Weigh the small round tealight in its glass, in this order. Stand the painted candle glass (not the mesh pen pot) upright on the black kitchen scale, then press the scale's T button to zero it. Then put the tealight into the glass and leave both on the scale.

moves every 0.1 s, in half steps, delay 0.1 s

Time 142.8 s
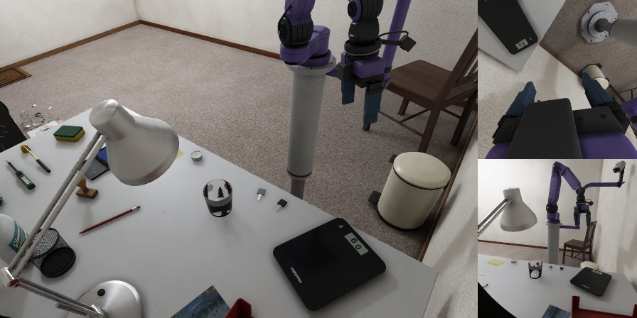C542 R563601393512599492483510598094e538502446

hold
R492502500498496502500
R478506499498488504500
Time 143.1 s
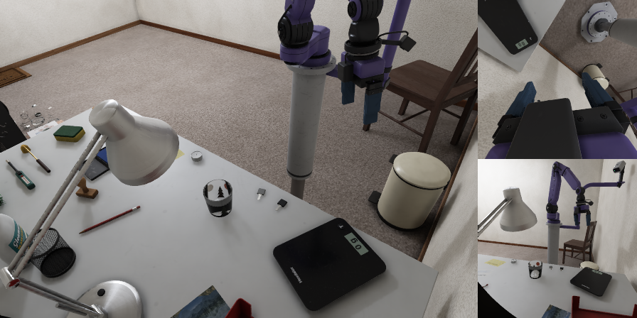C542 R562602392512599491482511598094e538502446

R456514495493478510500
R430522492489466515500
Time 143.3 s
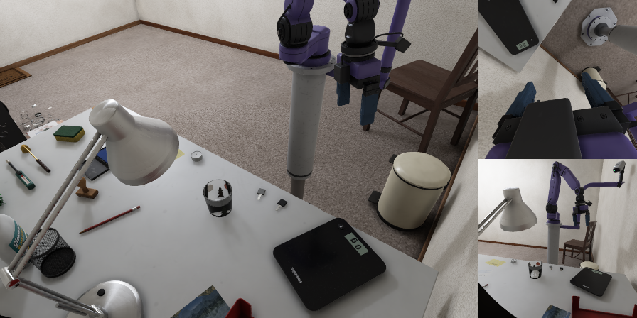C542 R558603392509599490474512596094e537502446

R412528493487456517500
R406532493485450519500
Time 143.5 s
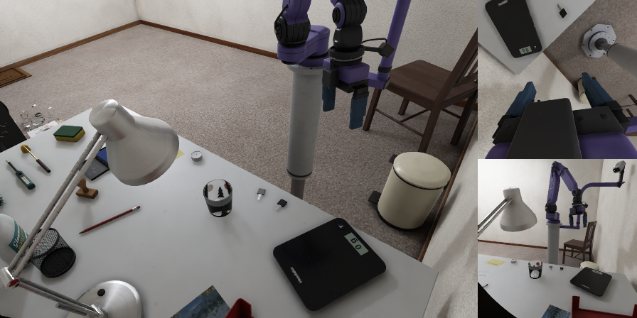C542 R548606391505599486457514589094e535502446

R404532492483448519500
R406534495483450519500
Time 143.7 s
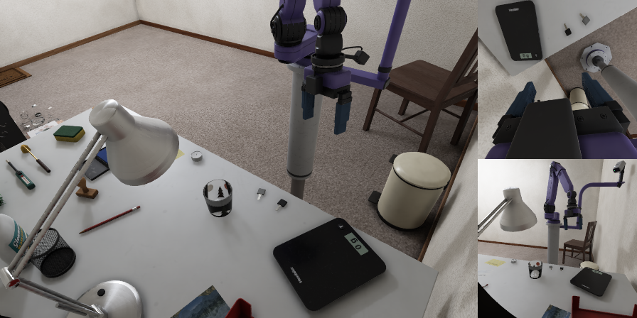C542 R538610390501598480439516578094e531503445

R406538499483456519500
R408538499483460519500
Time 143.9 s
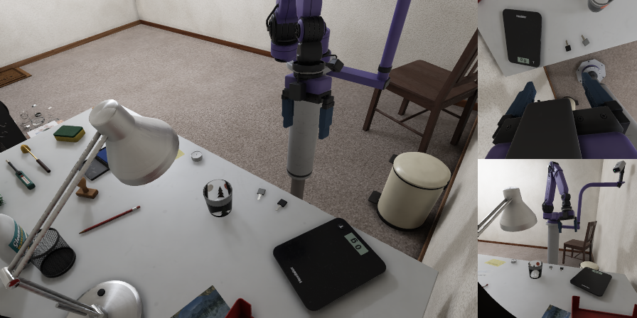C542 R527614390498597474426516565094e527504444

R410538499483466517500
R418536499483476515500
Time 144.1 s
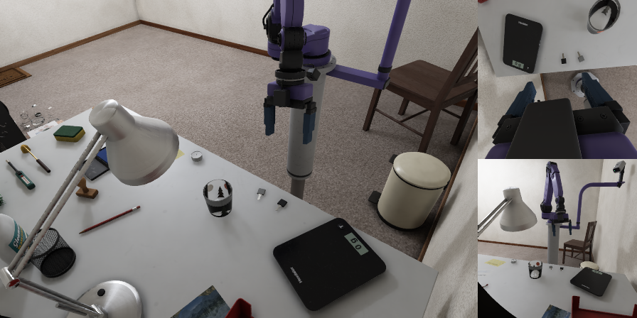C542 R517618390496594467417515553094e522506442

R420536501483482515500
R416538503483486517500
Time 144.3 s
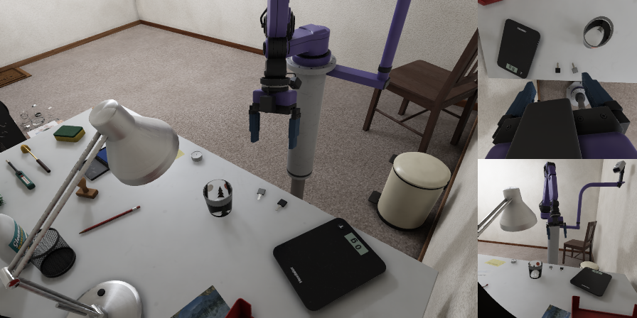C542 R509623390494592461412514546094e518508438

R410540505483490517500e437536472
R409544507485492519500e431546478
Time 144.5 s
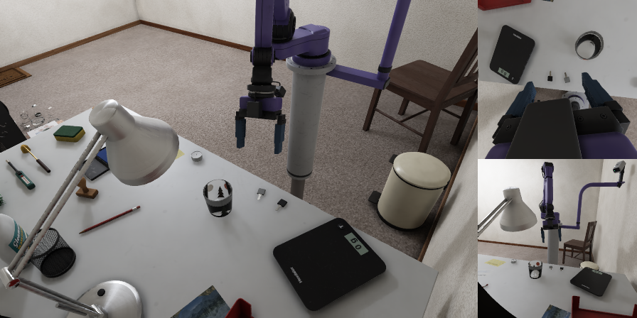C542 R499627391490589455410511542094e511512435

R411546507485492519500
R417546507485494519500
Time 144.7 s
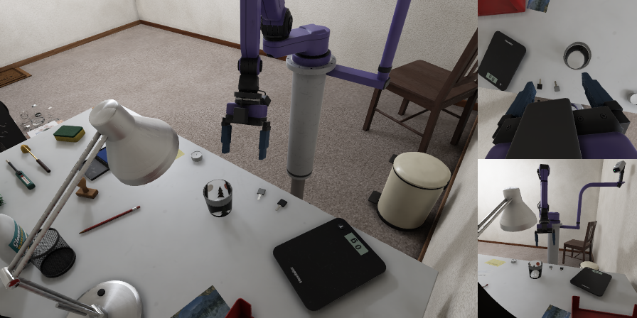C542 R489632391485585449408507538094e503518432

R429540510489496517500
R450528507493496512500
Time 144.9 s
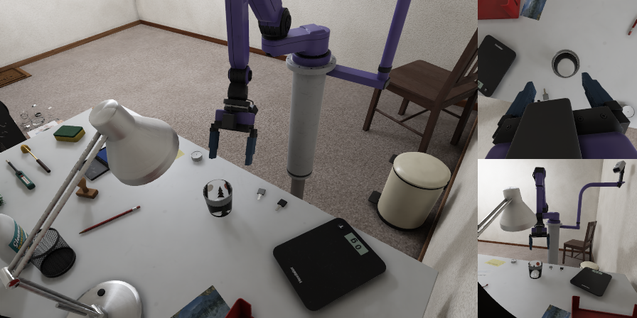C542 R481637393481581445407502536094e496524430

R470516504496498506500
R488508501498500504500
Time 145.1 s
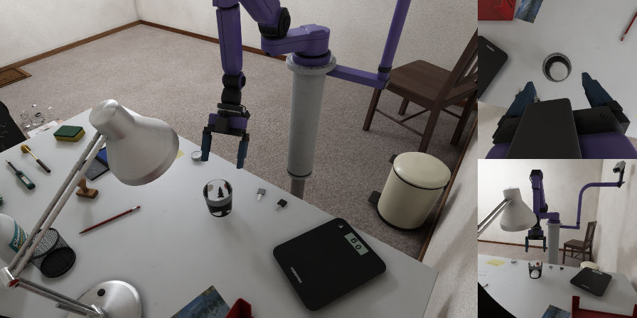C542 R477639393479580444406501535094e492526430

R496502500
hold
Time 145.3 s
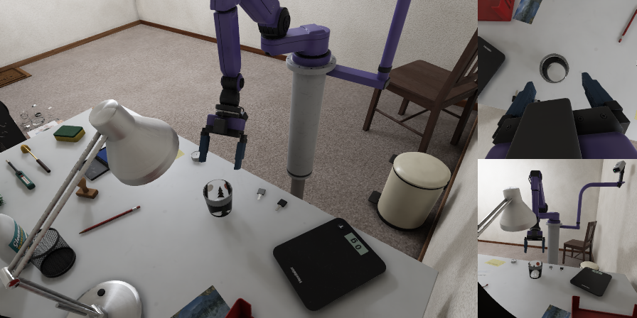C542 R477640393478580443406500535094e492527430

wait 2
R500508494
R499520488
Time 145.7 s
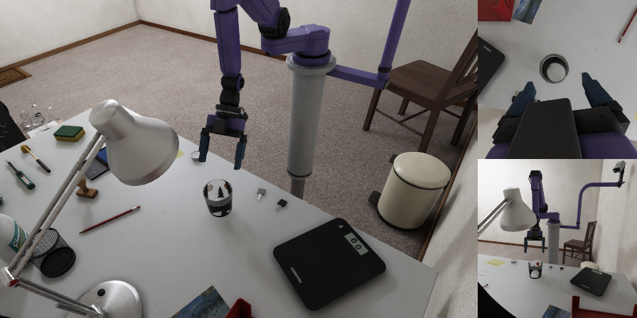C542 R477640393478580443406500535094e492527429

R497536478
R494550470
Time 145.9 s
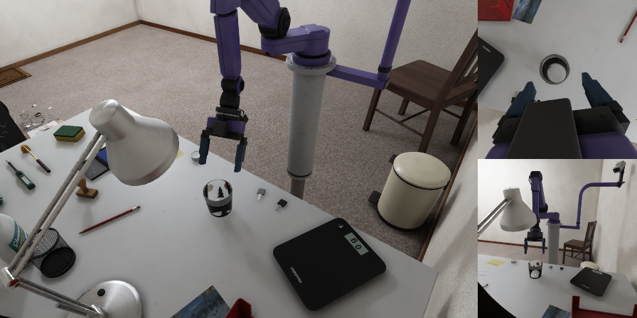C542 R477643391478580443406500535094e491531426

R494558466500498498500
R494558466
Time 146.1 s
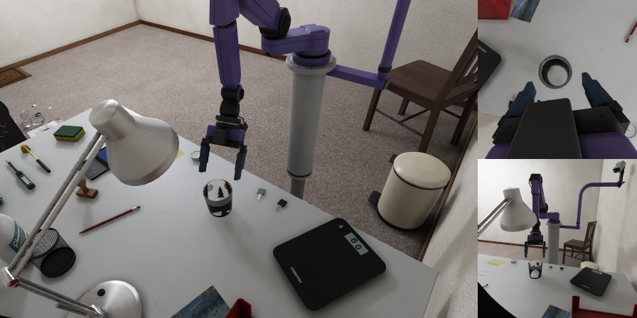C542 R476649387479580443406500535094e489538422

R494552468500500500500
R492544471
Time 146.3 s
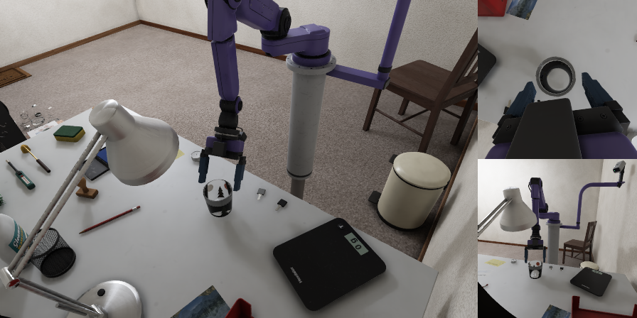C542 R475655383480580443406501534094e488544418

R491536475498500502500
R493530480
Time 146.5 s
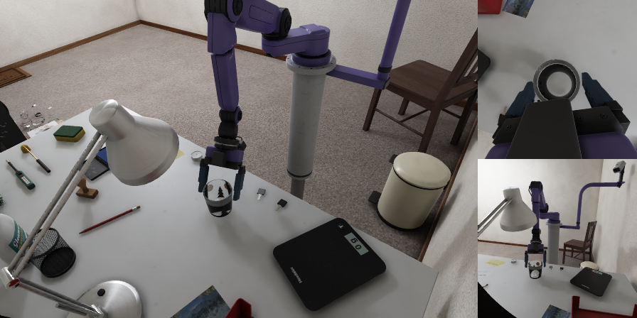C542 R474660380479580443406500535094e488548416

R495520486498500500500
R496512492498500500500
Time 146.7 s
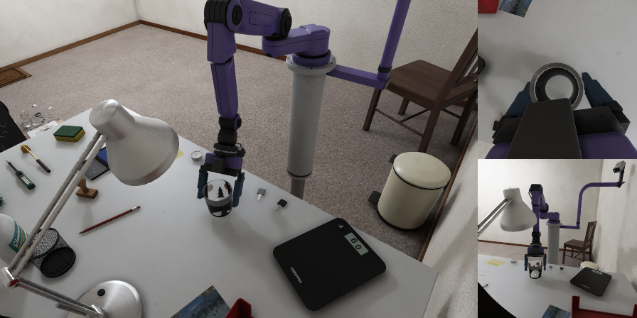C542 R474663378479579442406500534094e488551415

R498506496
hold
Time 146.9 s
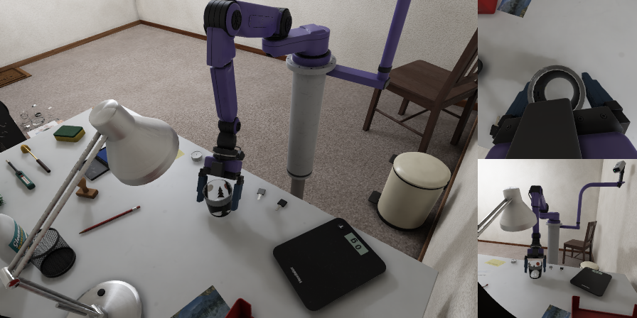C542 R473664377479578442406500534094e487552414

hold
R500500500500500500481
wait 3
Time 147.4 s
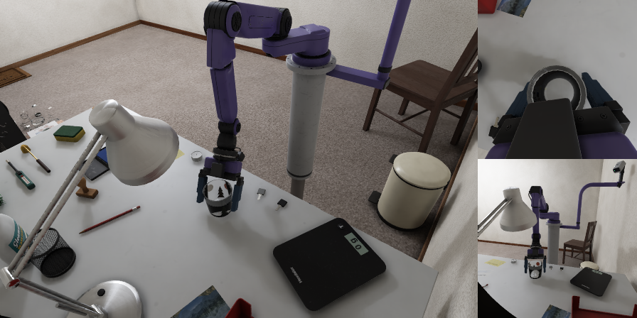C542 R473664377479578442406500534094e487552414

hold
hold
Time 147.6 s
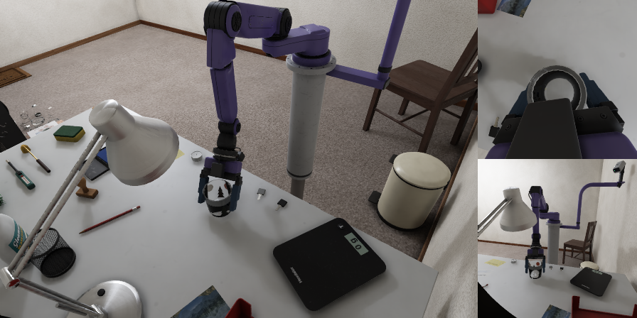C542 R473664377479578442406500534082e487552414

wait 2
R502488500500500500490
R502474500
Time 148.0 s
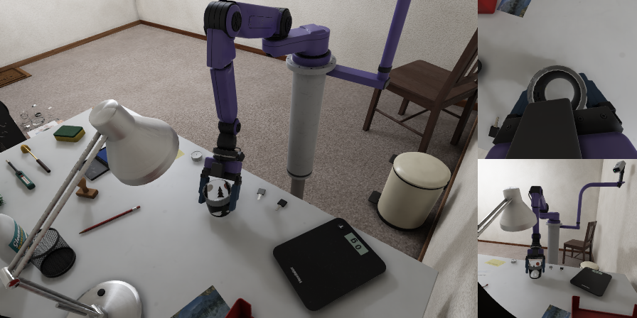C542 R473664377479578442406500534082e488551414

R508462492500498500500
R521454483500496500500
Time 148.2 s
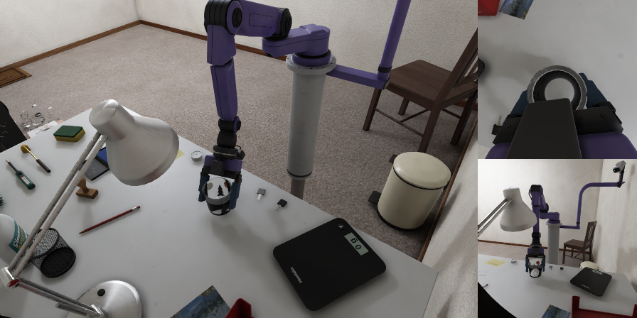C542 R474660377479578442406500534082e489547415

R542460470500492500500
R559472457500488500500
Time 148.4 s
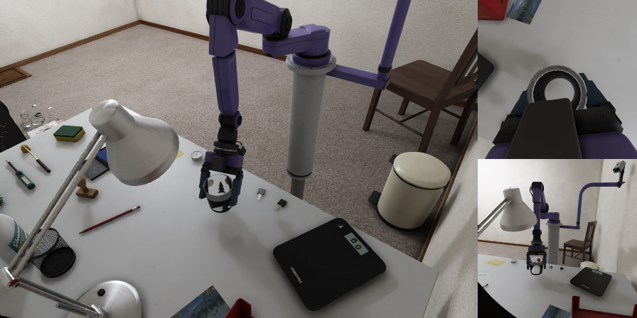C542 R477655375480578441405500532082e493542415

R573484446500486500500
R582490439500484500500
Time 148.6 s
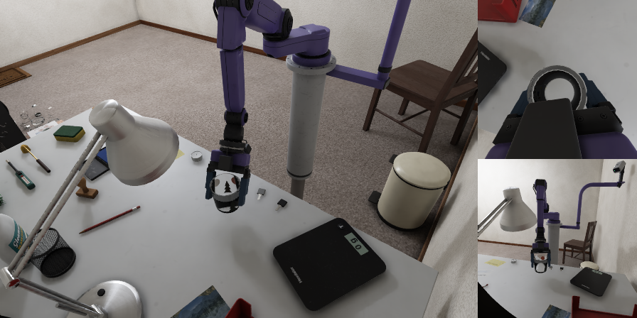C542 R484653370483579440404500528082e499541411

R586494435500482500500
R586494435500482500500
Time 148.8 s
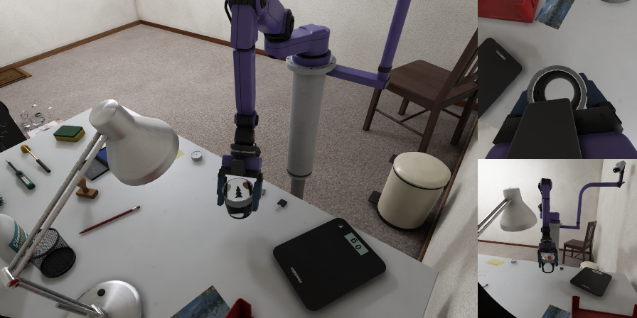C542 R491652364486579440403500523082e503541409

R588492435498484500500
R588492437498484500500
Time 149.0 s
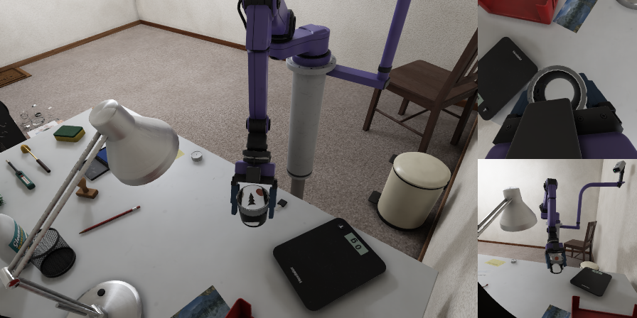C542 R503651355491579439401500515082e513541404

R586494437500484500500
R586494437500484500500
